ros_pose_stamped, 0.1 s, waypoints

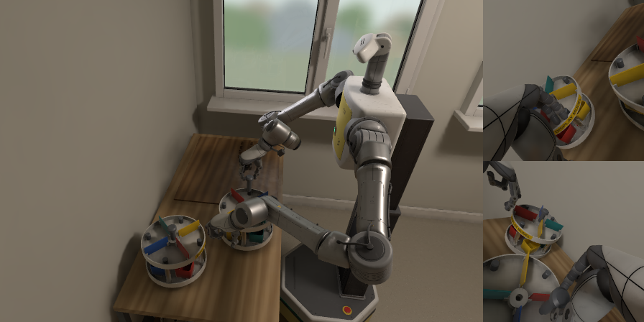R 470 112 281, -1 0 -100, 95 30 -1, 16, tips 15 28 134, 17 72 135, 7 49 68, -11 46 60. L 527 411 237, 0 0 -100, -91 42 0, 65, tips 12 -10 134, 25 -91 135, 7 -91 135, -11 -43 71. Base. Camera 394 1145 1129, 9 -80 -59, -99 -12 2
right_pose: {position: {x: 0.4700, y: 0.1116, z: 0.2810}, orientation: {x: -0.592, y: -0.806, z: 0.002, w: 0.002}}
right_gripper: {position: 0.0164}
right_thumb: {thumb_x: 0.0148, thumb_y: 0.0277, thumb_z: 0.1339}
right_index: {index_x: 0.0166, index_y: 0.0717, index_z: 0.1350}
right_middle: {middle_x: 0.0070, middle_y: 0.0488, middle_z: 0.0675}
right_ring: {ring_x: -0.0108, ring_y: 0.0465, ring_z: 0.0601}
left_pose: {position: {x: 0.5267, y: 0.4106, z: 0.2366}, orientation: {x: -0.538, y: 0.843, z: 0.001, w: 0.001}}
left_gripper: {position: 0.0648}
left_thumb: {thumb_x: 0.0120, thumb_y: -0.0102, thumb_z: 0.1338}
left_index: {index_x: 0.0253, index_y: -0.0911, index_z: 0.1354}
left_middle: {middle_x: 0.0069, middle_y: -0.0913, middle_z: 0.1352}
left_ring: {ring_x: -0.0106, ring_y: -0.0434, ring_z: 0.0713}
base: {forward: 0.0000, left: 0.0000, turn_left: 0.000}

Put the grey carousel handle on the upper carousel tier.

right_pose: {position: {x: 0.4702, y: 0.1611, z: 0.2801}, orientation: {x: -0.589, y: -0.808, z: -0.003, w: 0.002}}
right_gripper: {position: 0.0017}
right_thumb: {thumb_x: 0.0138, thumb_y: 0.0436, thumb_z: 0.1300}
right_index: {index_x: 0.0190, index_y: 0.0548, index_z: 0.1300}
right_middle: {middle_x: 0.0070, middle_y: 0.0486, middle_z: 0.0682}
right_ring: {ring_x: -0.0108, ring_y: 0.0457, ring_z: 0.0608}
left_pose: {position: {x: 0.5268, y: 0.4099, z: 0.2369}, orientation: {x: -0.541, y: 0.841, z: -0.003, w: 0.001}}
left_gripper: {position: 0.0649}
left_thumb: {thumb_x: 0.0120, thumb_y: -0.0105, thumb_z: 0.1338}
left_index: {index_x: 0.0253, index_y: -0.0913, index_z: 0.1355}
left_middle: {middle_x: 0.0069, middle_y: -0.0914, middle_z: 0.1352}
left_ring: {ring_x: -0.0106, ring_y: -0.0434, ring_z: 0.0714}
base: {forward: -0.0003, left: -0.0001, turn_left: 0.000}
